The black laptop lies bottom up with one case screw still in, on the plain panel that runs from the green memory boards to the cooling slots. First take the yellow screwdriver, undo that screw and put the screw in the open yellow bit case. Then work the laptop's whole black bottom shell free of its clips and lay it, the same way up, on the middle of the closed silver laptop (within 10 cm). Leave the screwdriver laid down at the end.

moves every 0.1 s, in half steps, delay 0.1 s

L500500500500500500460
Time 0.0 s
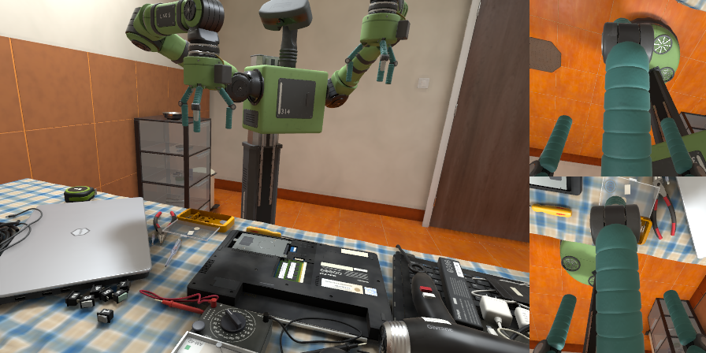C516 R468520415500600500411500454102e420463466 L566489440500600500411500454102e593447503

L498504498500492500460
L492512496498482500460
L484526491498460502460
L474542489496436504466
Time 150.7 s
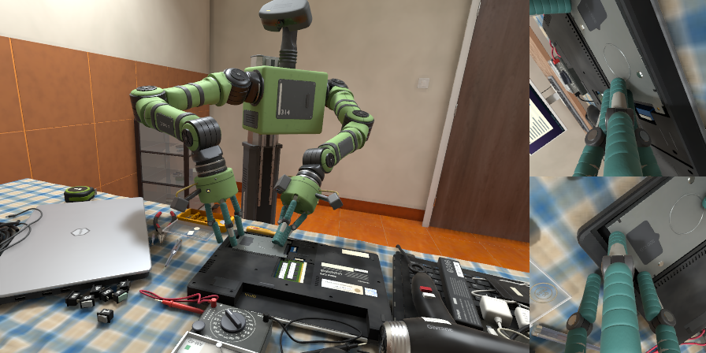C516 R486575398531595493592469478044e424511454 L513573392458563434516576563002e575520485

R496508502497502484500 L500512500
R496510500498502490500 L500514500
R498510500
R498510498
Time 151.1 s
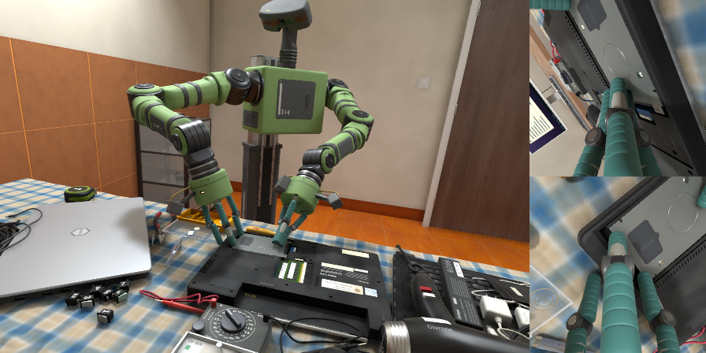C516 R486576398539592490589460478044e421510457 L513573392458562434516577562002e575520485

hold
hold
R498510498500498502460
R498510498500498502460
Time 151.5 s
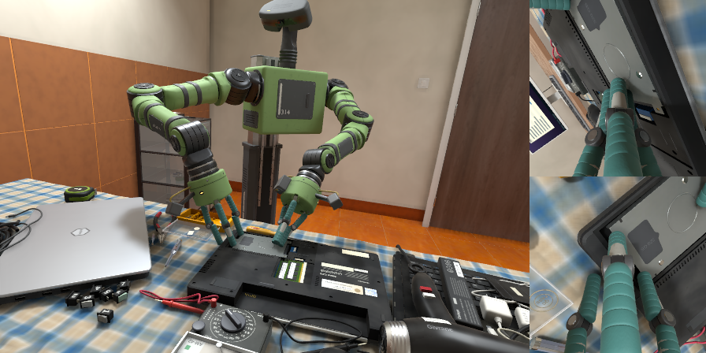C516 R486576398540591490588459478044e421510457 L513573392458562434516577562002e575521486

R498510498502500502460
R498510496502500502467
hold
hold
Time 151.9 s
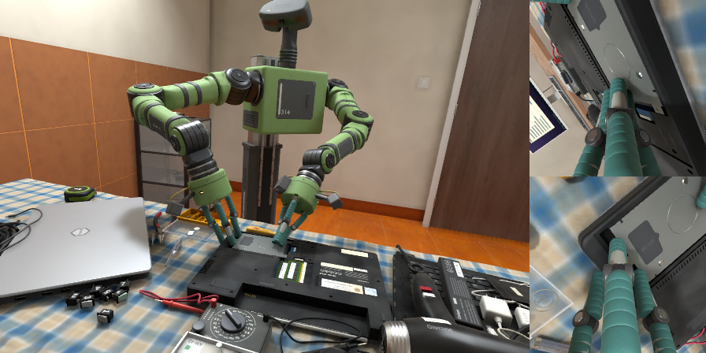C516 R486576398540591490589459479032e421510457 L513573392458562434516577562002e575521485

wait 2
R498506498
R498504498
R498500498
R498496498
R500492498
R500488498
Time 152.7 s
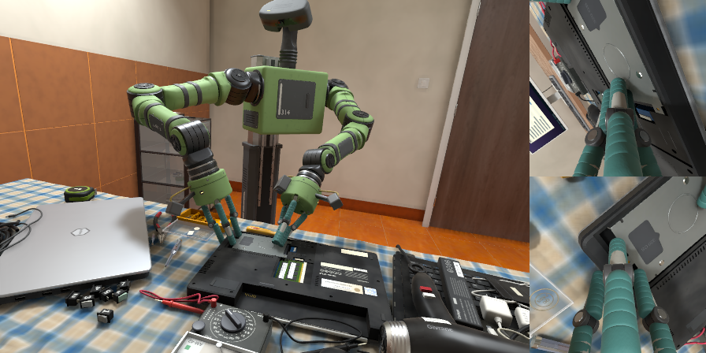C516 R486576398539592491589460479032e421510457 L513573392458562434516577562002e575521485

R500488498
R500488496
hold
hold
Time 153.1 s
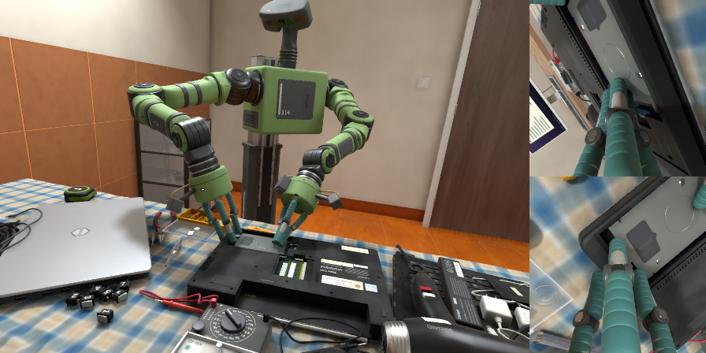C516 R486574399538592492589461478031e421510457 L513573392458562434516577562002e575520485

hold
R500500496498500498500
hold
hold
hold
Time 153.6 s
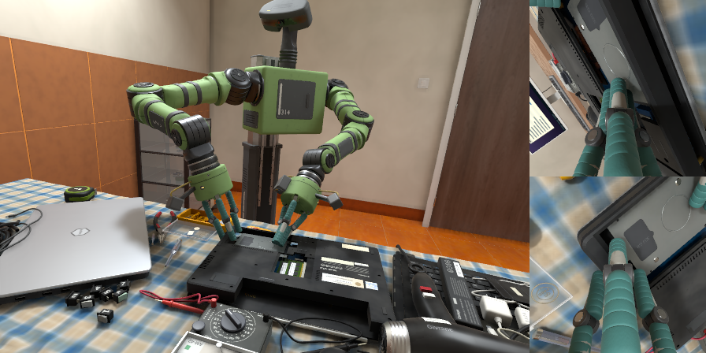C516 R486573398539592491589460478031e421509457 L513573392458562434516577562002e575520485

L502510502
L504506504
L508498510
L511486518
L521470531
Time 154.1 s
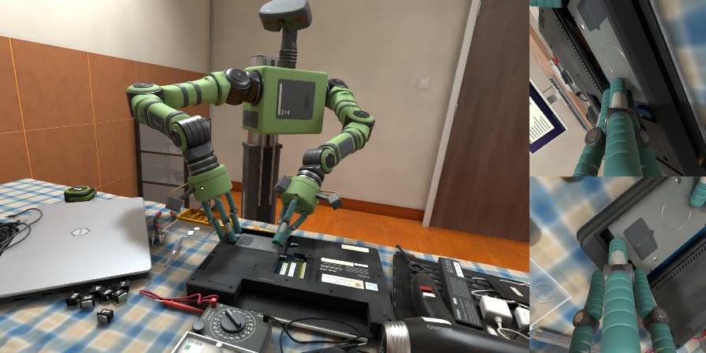C516 R486574398539592491589460478031e421509457 L513573393458562434516577562002e576520486

R500496500 L527450539
R500492500 L536434551
R500488500 L544424564e603462518
R500480500 L553414576e611460526
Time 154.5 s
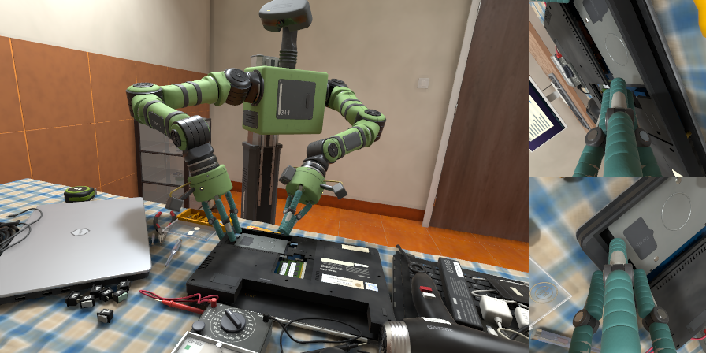C516 R486573398539592491589460478031e421509457 L516568398459563434516576563002e586518486

R500472502 L561406588e617450534
R498462502 L565402594
R494456504498500498500 L566402597
R488450506 L561410586
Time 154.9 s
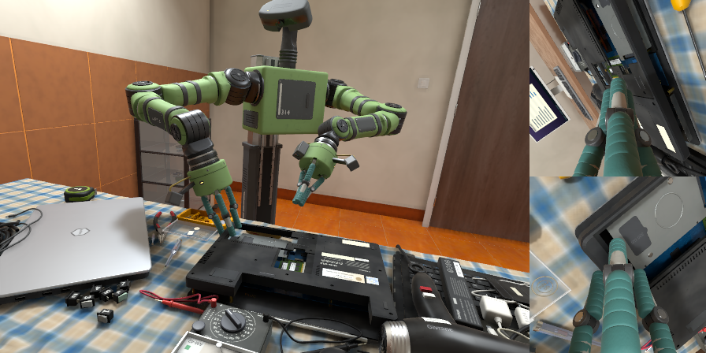C516 R486570398539592491589460478031e420508457 L525554410459563434516576563002e603512491

R480450509498502498500 L551424576
R469452515498506498500 L538442557
R457460524498512498500 L527460541e535470523
R443472534498518498500 L515476525
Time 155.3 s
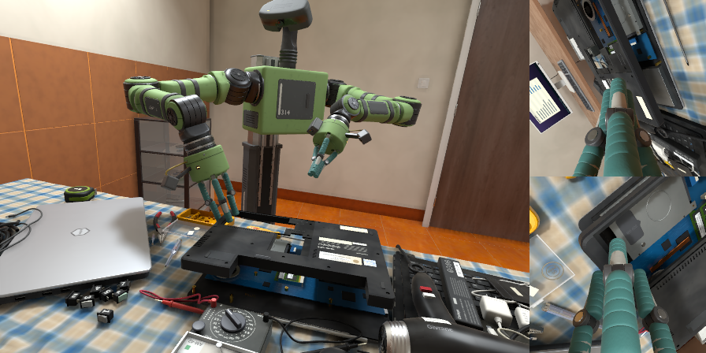C516 R483562399539592490589460478031e417504459 L534541423458563434516576563002e616506498

R432482544500522498500 L508488512
R424490551500524498500
R420496555500526498500
R418498557500528498500
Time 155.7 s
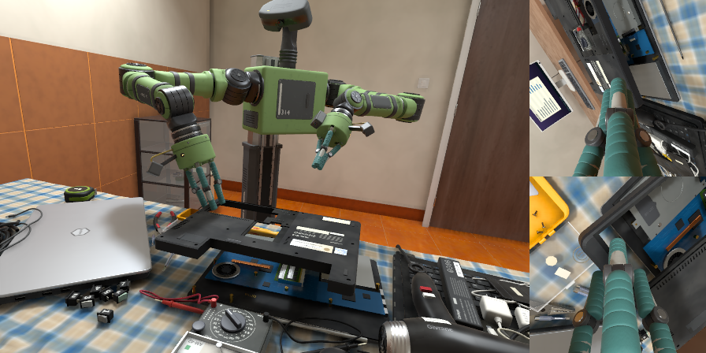C516 R474559405538591486586459469031e410495468 L536538426458563435516576563002e619503500

R416498557500530500500
R416498559500530500500e479430581
R416500559500530500500
R416500557500530498500
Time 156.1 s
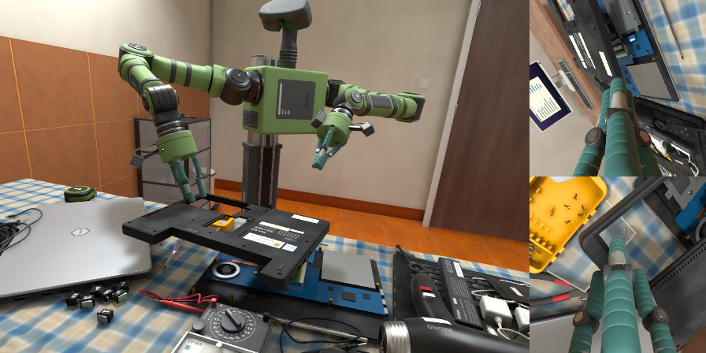C516 R461559414535591480580460455031e406482481 L536538426458563435516576563002e619503500

R414502557500532498500
R414502555500532498500
R412502553500534500500
R412502551500534500500
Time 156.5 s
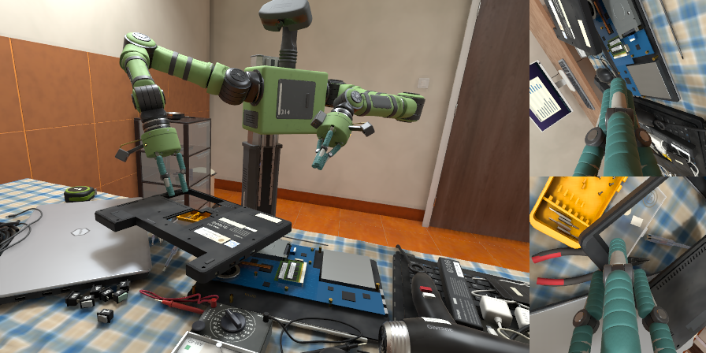C516 R448559423532591475571459442031e404473493 L536538426458563435516576563002e619503500

R410504551500536500500
R410504549500536500500
R408504549500536500500
R408504547500536500500
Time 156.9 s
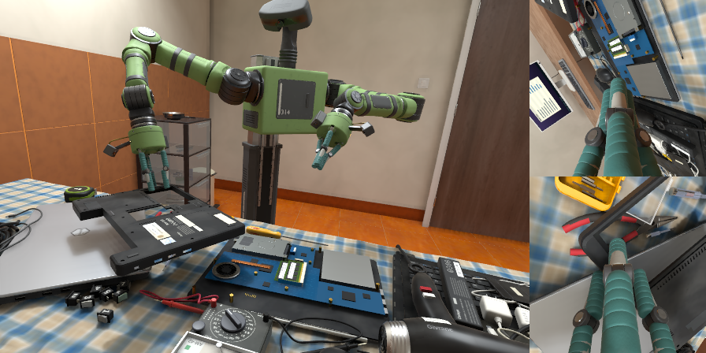C516 R434560431527591470559459430031e404468504 L536538426458563435516576563002e619503500

R410506547498534500500
R418512543498532500500
R426516539498526500500
R441524530500520500500
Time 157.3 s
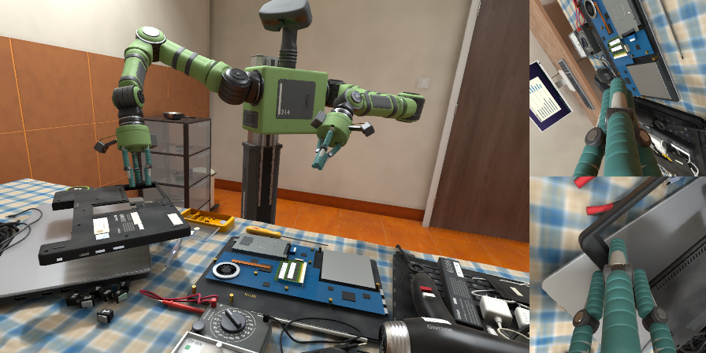C516 R420561438521591465544459420031e405466514 L536538426458563435516576563002e619503500

R453528522500514500500
R468530513
R478530509
R486524505
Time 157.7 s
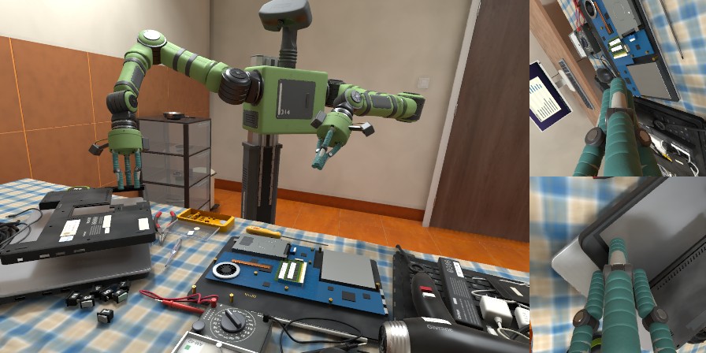C516 R412565442518592464536460416031e405468517 L536538426458563435516576563002e619503500

R492518504
hold
R498504500
hold
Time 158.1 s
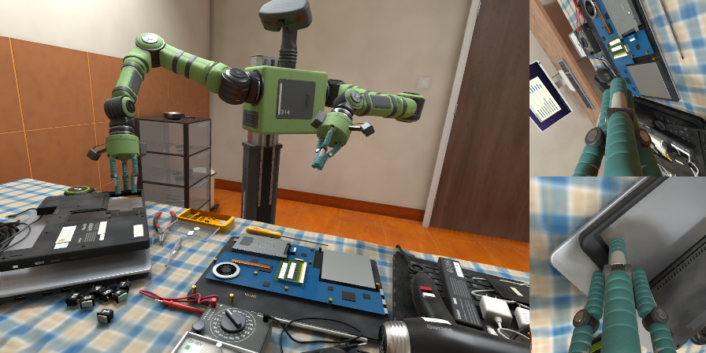C516 R410568443518592464536460416031e404470516 L536538426458563435516576563002e619503500

R500500500496500502500
hold
hold
hold
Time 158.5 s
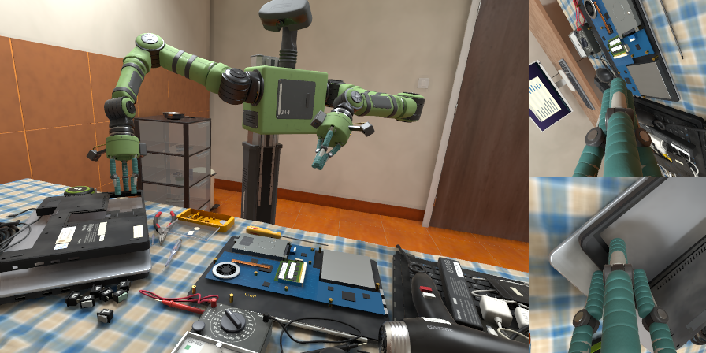C516 R410569443517592464536460416031e404470516 L536538426458563435516576563002e619503500

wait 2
R500496500
R500494502
hold
R500494504
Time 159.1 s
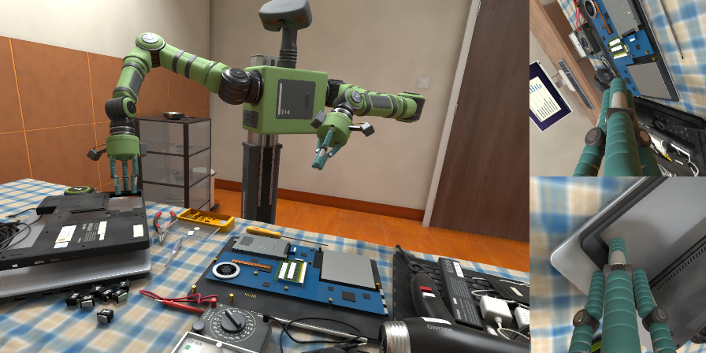C516 R410568443517592463536460416031e404470517 L536538426458563435516576563002e619503500

R500496502
hold
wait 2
R500504500
R500508500
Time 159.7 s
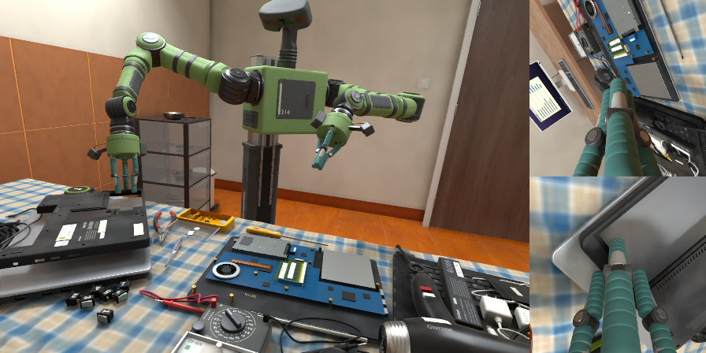C516 R410568443517591463536460416031e404470517 L536538426458563435516576563002e619503500

R500514500
R500518500
R500520500
R500518500
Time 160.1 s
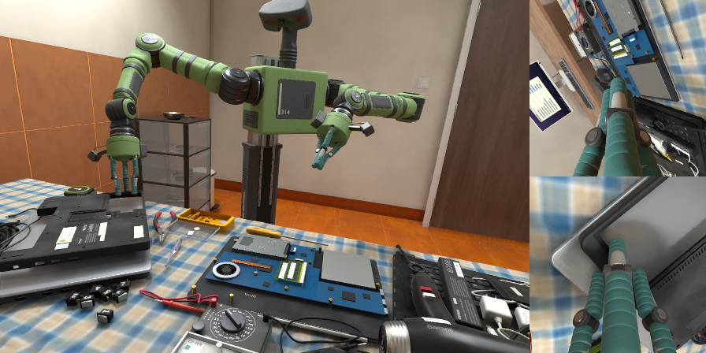C516 R410570443517591463536460416031e404471516 L536538426458563435516576563002e619503500

R502514500
R502510498
R500508500e500498488
R500506500e500498490
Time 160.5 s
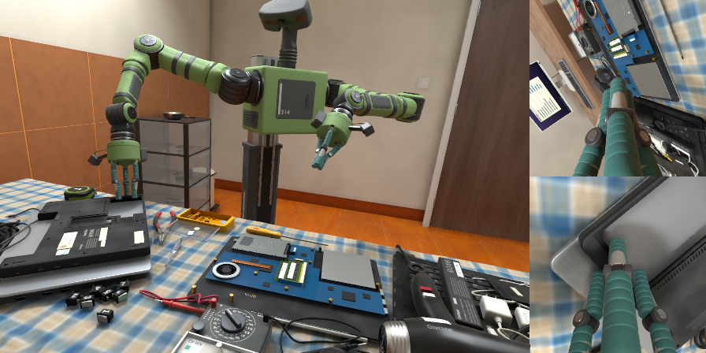C516 R410572443517591463536459416031e403472515 L536538426458563435516576563002e619503500

Re500500492
R500506500
hold
hold
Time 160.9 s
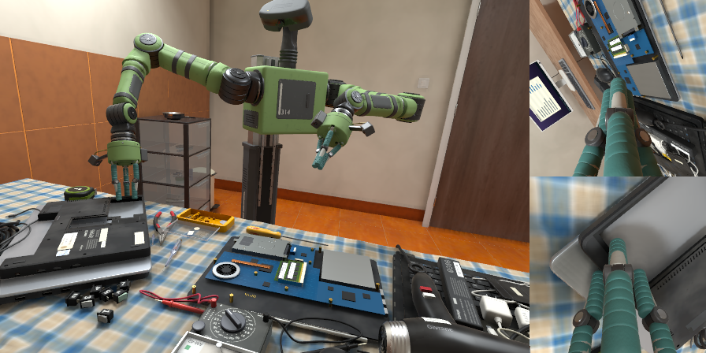C516 R410572443517592463536460416031e403471514 L536538426458563434516576563002e619503500

R498500500
hold
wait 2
R500500500
hold
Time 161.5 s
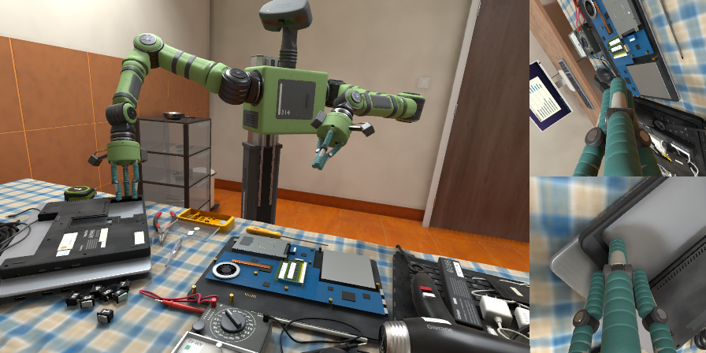C516 R410572443517591463536460416031e403471514 L536538426458563435516576563002e619503500

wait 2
R500500500498500500510 L500500500500500500540
R500502500500500500500 L500500500500500500540
R500506502 L500500500500500500540
R498508502 L500500500500500500540
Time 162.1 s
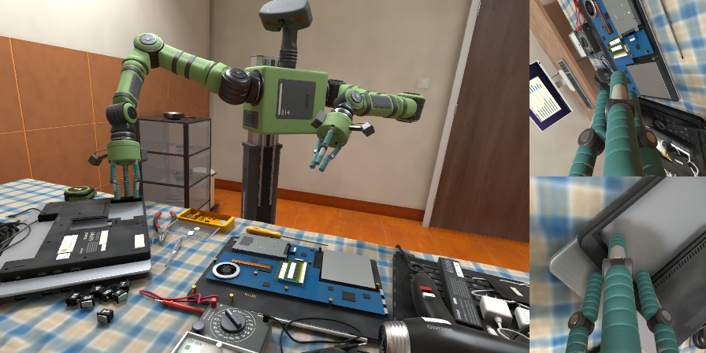C516 R410572443517591463536459416041e404471514 L536538426458563435516576563025e619503500

L500500500500500500525
R500506500
hold
hold
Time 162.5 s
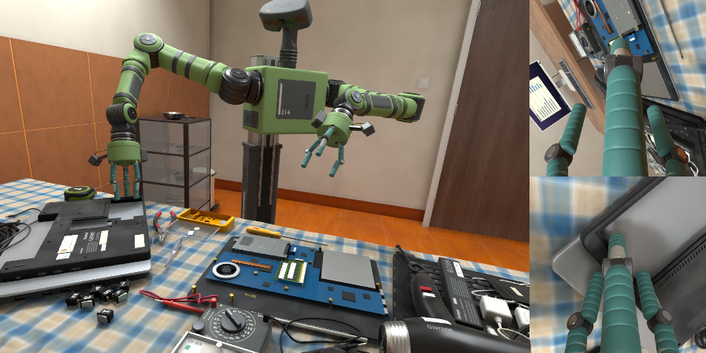C516 R410572443517592463536460416040e403471514 L536538426458563434516576563072e619503500

R500502498
R500498498
R500492498
R500478498
R500462500
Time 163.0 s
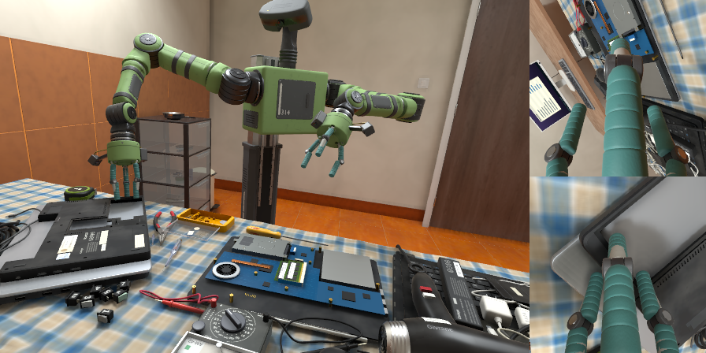C516 R410572443517592464536460416041e404471514 L536538426458563435516576563072e619503500

R506446498 L500500500
R512434496
R525422487
R539412479
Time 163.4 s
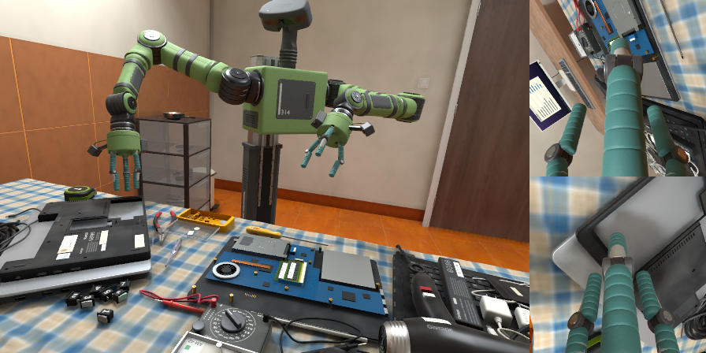C516 R411564443517591463536460416041e405468517 L536538426458563434516576563072e619503500

R551408474e526446501
R557408470
R553420472
R543438478
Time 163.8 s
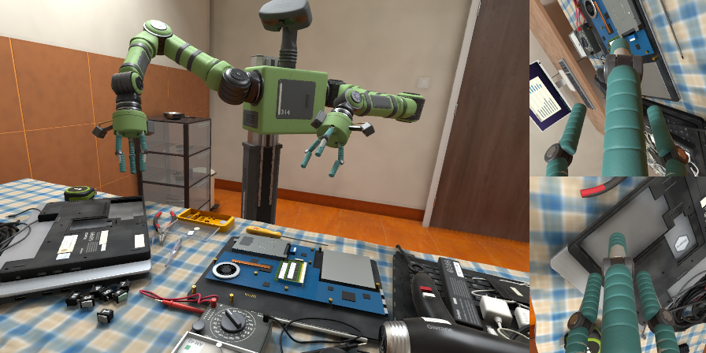C516 R418550439516592463536460416041e409460518 L536538426458563434516576563072e619503500

R528460487
R514480493
hold
R502498498
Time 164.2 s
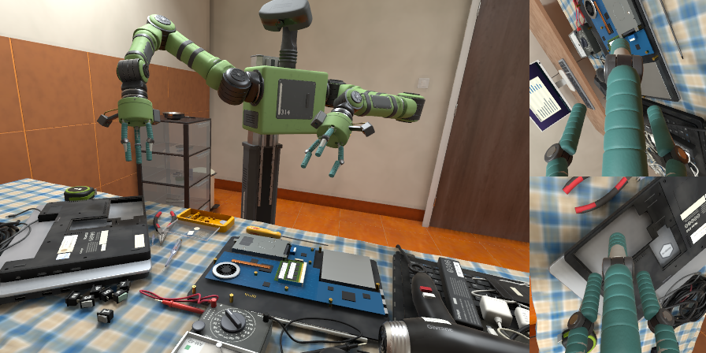C516 R422543437516592463536460416041e411456518 L536538426458563435516576563072e619503500

hold
hold
hold
hold
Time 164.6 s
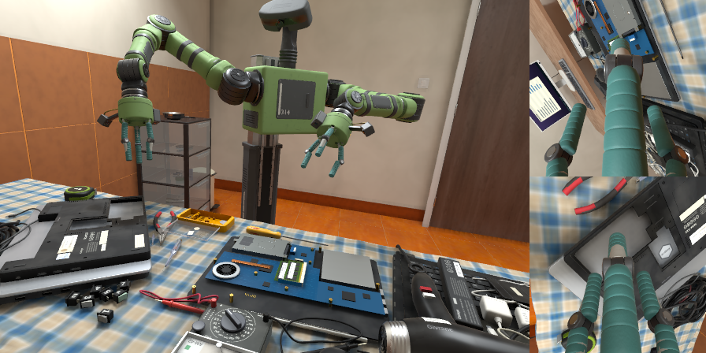C516 R422543437517592463536460416041e411456518 L536538426458563435516576563072e619503500

hold
hold
hold
hold
